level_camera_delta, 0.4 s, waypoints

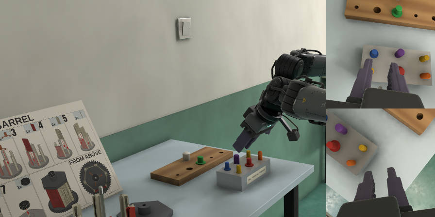R 296 365 1257, -40 92 -4, -9 1 100, 23. L 198 363 1104, -44 77 46, 72 -1 70, 27. Base. Camera 490, -2 21 98, 100 7 0

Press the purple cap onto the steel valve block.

R501500500 L524482430493505494500 B500500500
